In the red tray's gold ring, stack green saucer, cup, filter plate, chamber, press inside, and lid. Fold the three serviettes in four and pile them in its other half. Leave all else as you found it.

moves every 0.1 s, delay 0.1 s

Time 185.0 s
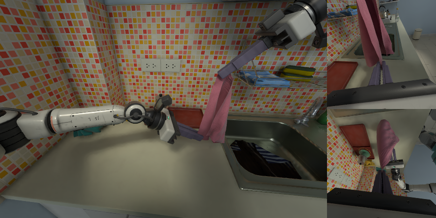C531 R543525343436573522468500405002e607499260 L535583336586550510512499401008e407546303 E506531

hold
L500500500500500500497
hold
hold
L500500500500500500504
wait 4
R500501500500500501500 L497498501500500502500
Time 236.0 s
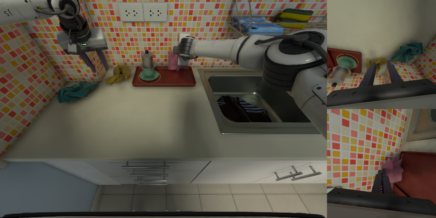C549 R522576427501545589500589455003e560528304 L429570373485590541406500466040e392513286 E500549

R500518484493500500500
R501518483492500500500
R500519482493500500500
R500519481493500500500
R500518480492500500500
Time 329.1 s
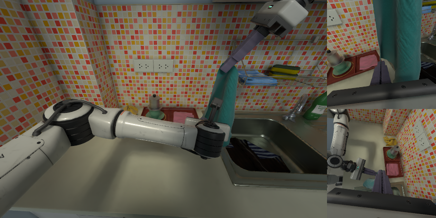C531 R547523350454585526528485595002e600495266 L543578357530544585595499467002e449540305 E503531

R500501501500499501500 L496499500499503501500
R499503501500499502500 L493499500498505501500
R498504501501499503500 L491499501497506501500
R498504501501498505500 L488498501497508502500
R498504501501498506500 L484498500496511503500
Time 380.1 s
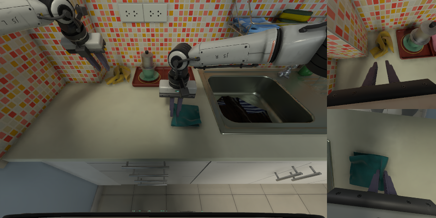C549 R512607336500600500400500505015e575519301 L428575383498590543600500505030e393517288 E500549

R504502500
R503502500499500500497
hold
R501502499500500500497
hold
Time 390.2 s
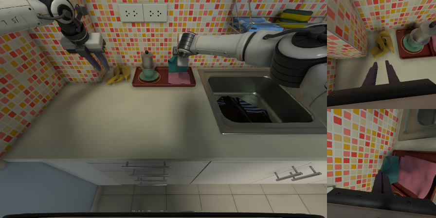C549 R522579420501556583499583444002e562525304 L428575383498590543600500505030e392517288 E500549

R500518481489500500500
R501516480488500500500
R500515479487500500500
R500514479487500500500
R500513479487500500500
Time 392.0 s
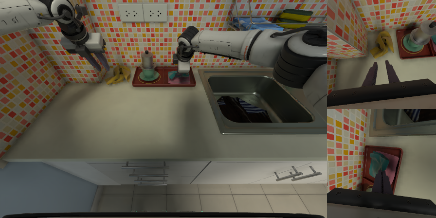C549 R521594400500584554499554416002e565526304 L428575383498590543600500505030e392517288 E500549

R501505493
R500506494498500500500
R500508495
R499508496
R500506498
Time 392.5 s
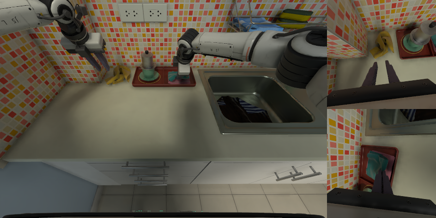C549 R521596397500585552499552415002e567526304 L428575383498590543600500505030e392517288 E500549

R500504499
hold
hold
R500500500
hold
hold
R500500500500500500512
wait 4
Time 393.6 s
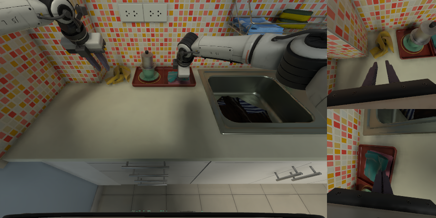C549 R521599396500585552499552415002e567526304 L427575383498590543600500505030e392517288 E500549

hold
hold
hold
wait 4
R500498499
R500495498
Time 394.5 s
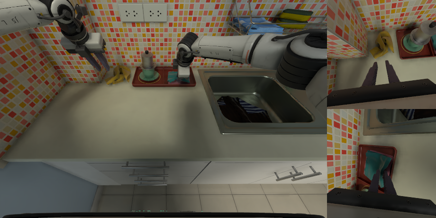C549 R521599396500586552499552414014e567526304 L428575383498590543600500505030e392517288 E500549

R500491496
R500488494
R501485492e506486497
R501483489499500500510e507484496
R502482487
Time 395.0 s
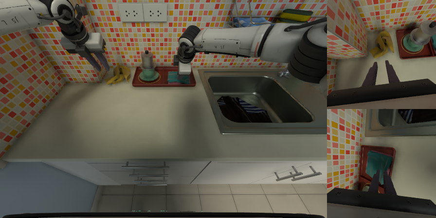C549 R521592393500585552499552415014e569522303 L427575383498590543600500505030e392517288 E500549

R503481485498500500500
R503481484497500500500
R502481486497500500500
R501486489
R501492493
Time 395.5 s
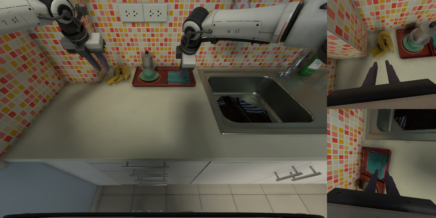C549 R522582385500587549499549413024e575514300 L427575383498590543600500505030e392517288 E500549

R501496497499500500500
hold
hold
hold
hold
L503502502502500500504
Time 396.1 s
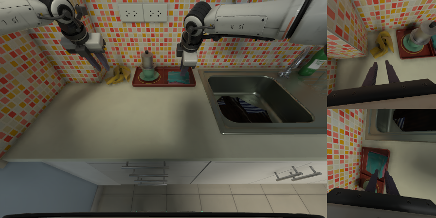C549 R523580384500588548499548412024e576513299 L427575383498590543600500505030e392517288 E500549

L506505504504499500500
L509509507506499500500
L513512510509499501500
L516516512512498501500
L517518513514498501500
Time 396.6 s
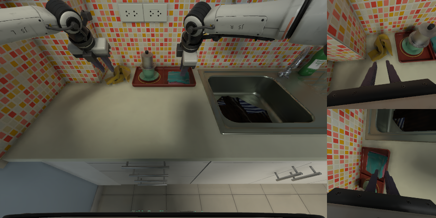C549 R523580384500588548499548412024e576513299 L431579386497586551600500506034e392519289 E500549

L516520511514499501500
L515521510514500501500
L513521509515500501500
L511521508515500501500
L510519507513500501500
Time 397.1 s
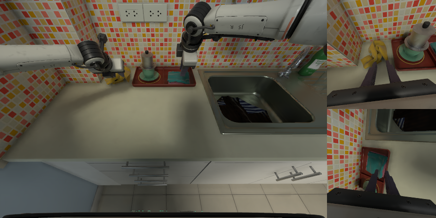C549 R523580384500588548499548412024e576513299 L440590392494569572600500508034e393526291 E500549

L509515506511500500500
L506510505508500500500e502511502
L503506503505500501500
L502502502503500501500
hold
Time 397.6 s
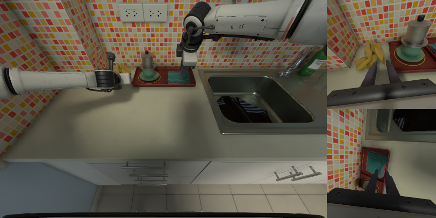C549 R523580384500588548499548412024e576513299 L444597395494555583600500508034e395534293 E500549

L499500500
hold
hold
hold
L500501502
L500503505
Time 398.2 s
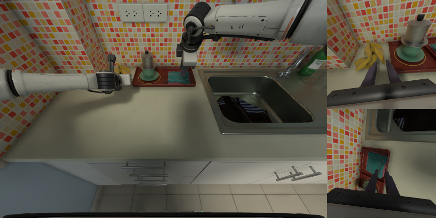C549 R523580384500588548499548412024e576513299 L444598395493554584600500508034e395534293 E500549

L500505508
L499506510
L499508512
L500509513
L500508512
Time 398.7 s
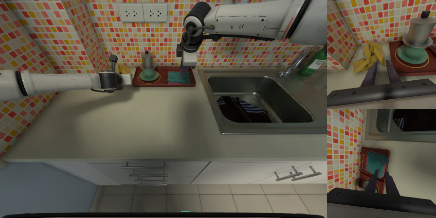C549 R523580384500588548499548412024e576513299 L444601399493554584600500508034e398537295 E500549

L500507511
L499505508
L499503505
L500501503
hold
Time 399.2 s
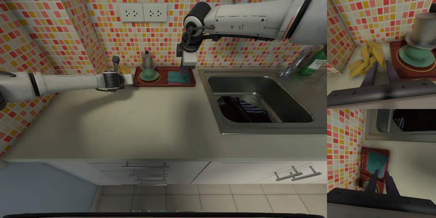C549 R523580384500588548499548412024e576513299 L444604405493554584600500508034e401539297 E500549

hold
hold
L500501500500500500494
hold
L500500500
hold
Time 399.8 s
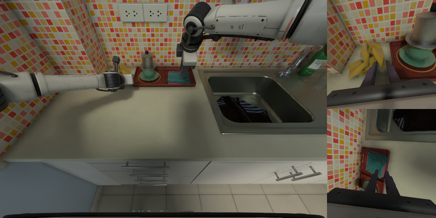C549 R523580384500588548499548412024e576513299 L444604405493554584600500508031e402539297 E500549

L500500499500500500494
hold
L500500500500500500494
hold
L500500500500500500494
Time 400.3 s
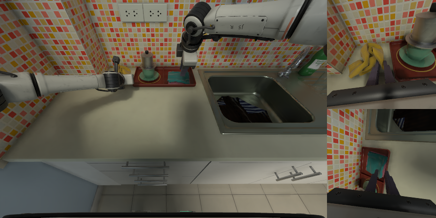C549 R523580384500588548499548412024e576513299 L444604405493554584600500508016e402539297 E500549

hold
L500500500500500500497
hold
L499500500500500500497
hold
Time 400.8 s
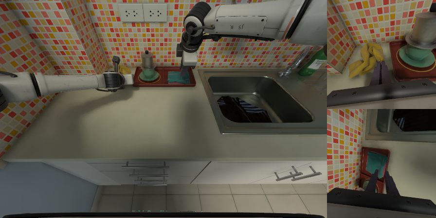C549 R523580384500588548499548412024e576513299 L444604405493554584600500508002e402539297 E500549

L500500500
hold
hold
L500500500500500500504
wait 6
R500500500500500500510 L499497499499501500500e499493500
R501499499 L498494498497502500500
R502498498499500500500 L497489496495502501500
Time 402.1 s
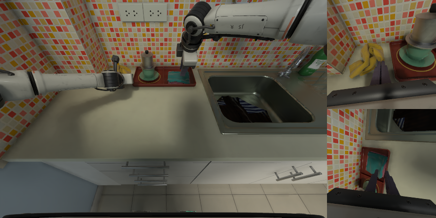C549 R523580384500588548499548412024e576512299 L443603404494555583600500507002e401538296 E500549

R502498497 L496485495493503501500
R502498496498500500500 L494481493491504502500
R503497495498500500500 L492477491490505503500
R504496495498500500500 L492474489489507503500
R504496494497500501500 L493473488489509504500
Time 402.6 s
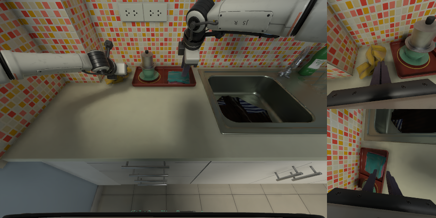C549 R524578382500589545499545411034e577512298 L440593401498567574600504499002e398527294 E500549

R504496495497500502500 L495474488489510505500
R504497496498500503500 L497476487490511506500
R504497495497501503500 L497478487492512508500
R504497495497501504500 L497480488493513508500e498487495
R503497496497500504500 L499482488494513508500e500486496
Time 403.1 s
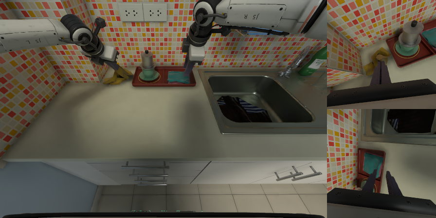C549 R526577379496591540497540409034e580511297 L438579394503579561596514477002e395518290 E500549

R503498496497500504500 L500482487494514508500
R504498496497501504500 L500483487494515509500
R504497496497501505500 L499482488494514508500
R504497496497500505500 L500482488495514508500
R504498496497500505500 L500482487495514509500
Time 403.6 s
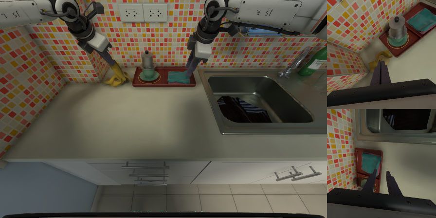C549 R529575377488593536493535407034e585512296 L437569387506586551584524451002e395512288 E500549

R503497496497500504500 L499482487494514509500
R503497495497501504500 L499481488494514508500
R504497495497501504500 L499482488494514508500
R504498496497500505500 L499482488495514509500
R504497497497500505500 L501483488496514509500
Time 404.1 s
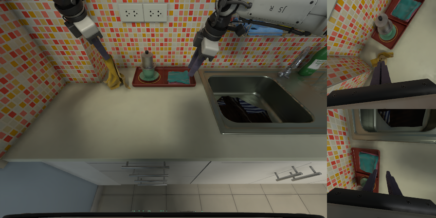C549 R530574374481593530489529405034e589514295 L437559380504591540562529428002e397508288 E500549

R503498496497500505500 L502484489496515508500
R503498496497500505500 L504485490497515507500
R502499496497500505500 L506486491498515507500
R502499496497500506500 L508487491499515508500
R503500496497500506500 L510488492500515507500
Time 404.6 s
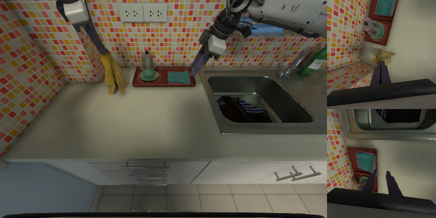C549 R532573372471592525487522403034e593516293 L439550374501594535534533412002e400503287 E500549

R503499496498500506500 L511489493501516507500
R502499497498500506500 L511489493501516507500
R502500496497500506500 L512489493501516506500
R502500496497500506500 L512490493501516506500
R502499497498500506500 L511490493501515506500
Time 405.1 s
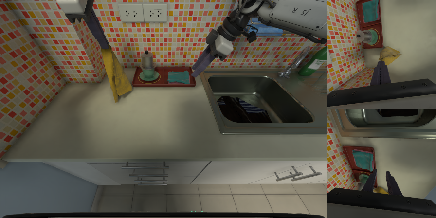C549 R533573370461590521484516402034e598519292 L445544370499593537502537407002e402500287 E500549

R503500497498500506500 L512489493501515507500
R503500496497500507500 L512489493501516507500e505491497
R503499497497500507500 L513489493501516506500
R502499496498500506500 L512489493501516506500
R502500496498500506500 L511489493501516506500
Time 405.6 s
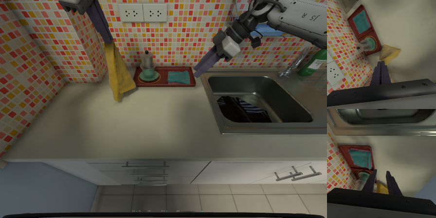C549 R535572368450585517483509402034e602523290 L452538366499592540469537412002e404496285 E500549

R502499496497500506500 L512489493501516506500
R503499497497500506500 L512490493502516507500
R502500497498500506500 L512490494502515507500
R502499496498500506500 L513490495502515507500
R502500496499500506500 L513491496503515507500
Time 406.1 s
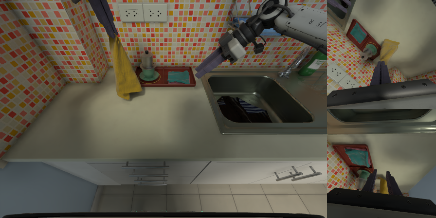C549 R536572366440579513482503402034e605526288 L458532362500590543440534428002e406494284 E500549

R502500497499500506500 L513491497505514507500
R501500496500499507500 L514492498506513508500
R502501496500500507500 L514492500507513508500
R502501496500500507500 L515493501507513508500
R501501495501500506500 L515494501508513508500
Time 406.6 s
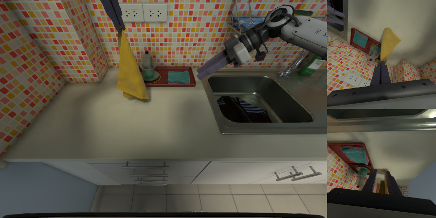C549 R537572364431571512482500402034e609531286 L466528361499585552419530450002e408491284 E500549

R501501495501500506500 L515494502509513508500
R501501495501500507500 L516493502509513507500
R501500496501500507500 L516493502508513507500
R502501496501500506500 L516493502508512508500e503494497
R501500496501500507500 L516493501509512508500
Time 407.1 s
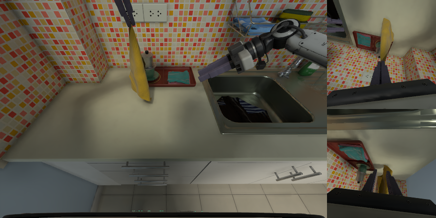C549 R538572361423562514482500402034e614536281 L475524362502576565406523476002e409490283 E500549

R502501496502500507500 L516494501509513508500
R501501495501499506500 L516494502508513508500
R501500496501500506500 L516493502508513507500
R501501496501500507500 L516493501509512507500
R501501495501500507500 L515494501510512506500
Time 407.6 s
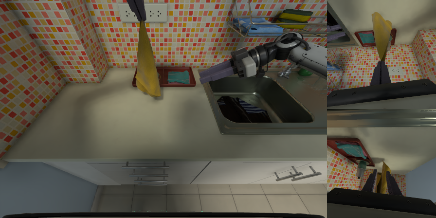C549 R538573359415551515482500402034e618540277 L484521363508564576401510503002e410488282 E500549

R501501496501500506500 L514495502511512505500
R501501496501500506500e504505495 L512496503511512503500
R500500497501500507500e504504494 L512496503512511502500
R500501497501500506500 L512496503512511501500
R500502496501500506500 L512496503513511500500
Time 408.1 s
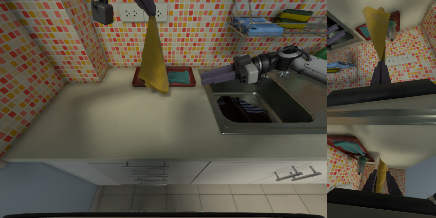C549 R539573357410540516482500402034e620544274 L491518364522547585403499525002e406490282 E500549

R500501497501500506500 L511497502513512499500
R500500497501500506500 L511497502513512498500
R500501497501500506500 L510497502513511498500
R501502497501500506500 L510497501512510499500
R501501497501500505500 L509497501511509499500
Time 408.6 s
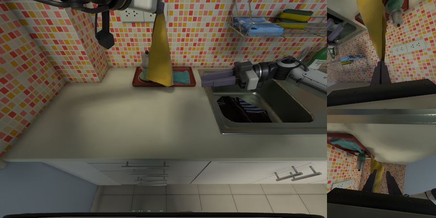C549 R539574355406529517482500402034e621548271 L497516365541525588411492544002e399498283 E500549

R500500498501500504500 L507497501509508499500
R499500498501500504500 L506498501507506500500
L504499500505504500500e497504500
R500501499500500501500 L503500500503503500500e498502500
L501499500
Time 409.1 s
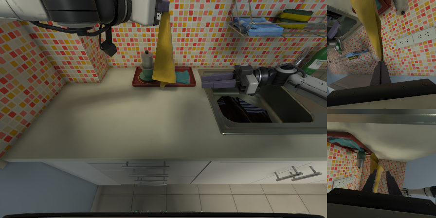C549 R539574354404523518482500402034e622551270 L501515365552513585416486553002e395504284 E500549

hold
hold
hold
hold
E500492
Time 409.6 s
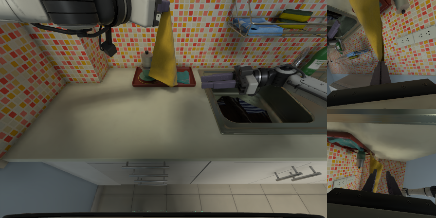C549 R539574354404522518482500402034e622551270 L501515365552513584417486554002e395505284 E500549

E500471
E500446
E500434
E500444
hold
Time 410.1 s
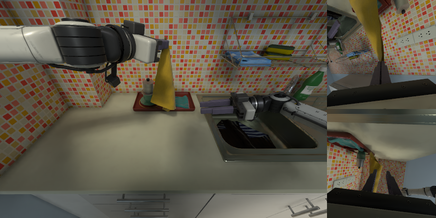C536 R539578352404522518482500402034e622555267 L501519363552513584417486554002e395509282 E500536

hold
hold
hold
hold
hold
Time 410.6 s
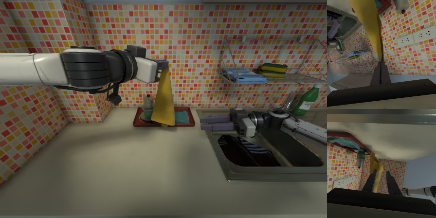C532 R539580351404522518482500402034e622557267 L501521363552513584417486554002e395510281 E500532

hold
hold
hold
hold
hold
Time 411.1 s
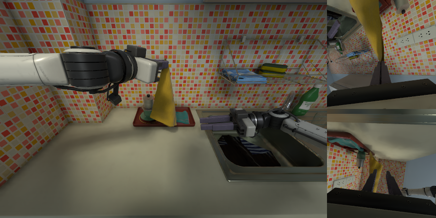C532 R539580351404522518482500402034e622557267 L501521363552513584417486554002e395510281 E500532

hold
hold
hold
hold
hold
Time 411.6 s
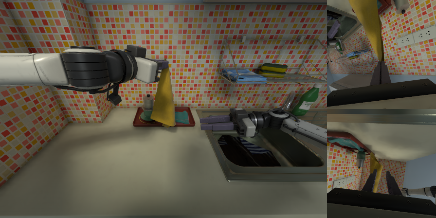C532 R539580351404522518482500402034e622557267 L501521363552513584417486554002e395510281 E500532

hold
hold
hold
hold
hold
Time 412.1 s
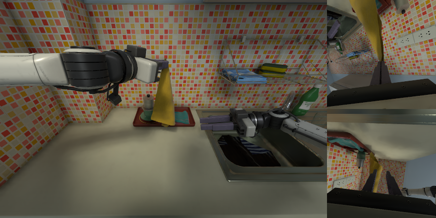C532 R539580351404522518482500402034e622557267 L501521363552513584417486554002e395510281 E500532

hold
hold
hold
hold
hold
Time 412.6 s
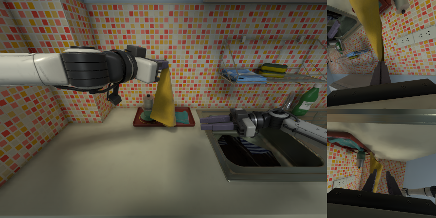C532 R539580351404522518482500402034e622557267 L501521363552513584417486554002e395510281 E500532

hold
hold
R500501500 L500501500
Re499497501 Le500499502
Re498493501 Le499496504
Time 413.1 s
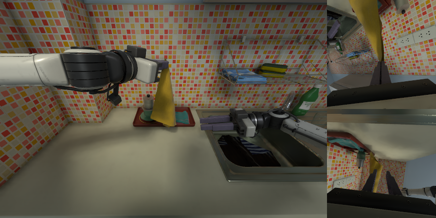C532 R539580351404522518482500402034e622557267 L501521363552513584417486554002e395511282 E500532

Re497491501 Le499494505
Re497491502 Le499495505
Re497491502 L500501500e499495504
R501500500e498491501 L500500500e500495503
R501499500500500500500e498493501 Le500496502
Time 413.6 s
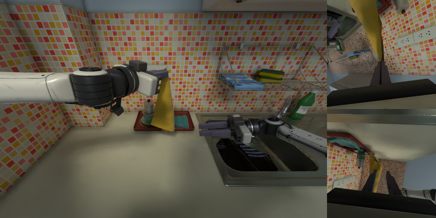C532 R539589351404522518482500402034e621561267 L501530363552513584417486554002e394517284 E500532

Re499496501
hold
hold
L500499500
hold
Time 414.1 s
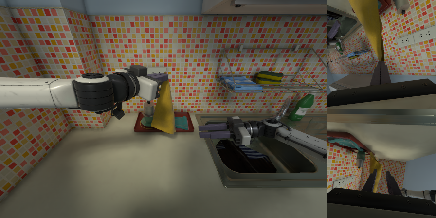C532 R539591351404522517482500402034e620561267 L501532363552513584417486554002e394517284 E500532

hold
hold
hold
hold
hold
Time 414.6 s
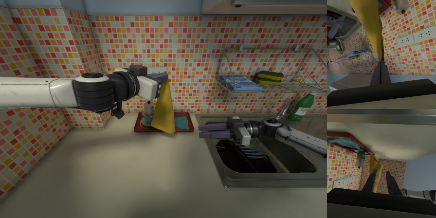C532 R539591351404522518482500402034e620561267 L501532363552513584417486554002e394517284 E500532

hold
hold
hold
hold
L500500499499498500500
L499500499497497500500
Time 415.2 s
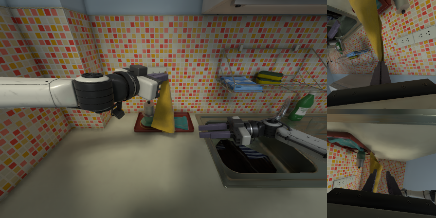C532 R539591351404522518482500402034e620561267 L501532363552513585417486553002e394517284 E500532

L499499498495495500500
L498499498493492500500
L497500497491489500500
L497500496490488500500
L496500495489488500500
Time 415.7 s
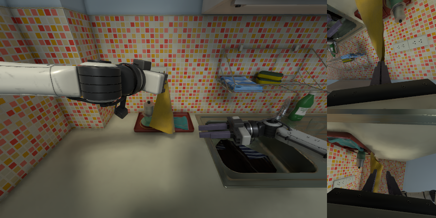C532 R539591351404522518482500402034e620561267 L500531361539524589410492542002e399511285 E500532

L496500495489488500500
L496500495489488500500
L496500495489488501500
L497500494489487501500
L497500494489487500500
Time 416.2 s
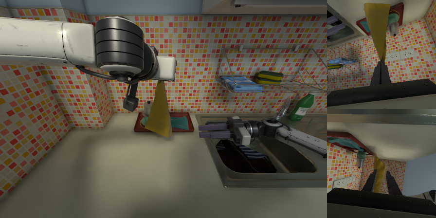C532 R539591351404522518482500402034e620561267 L498531358518543589402498521002e410502286 E500532

L497500494489488499500
L496500494490488499500
L497501494490487499500
L498500494490487498500
L498500494491487496500
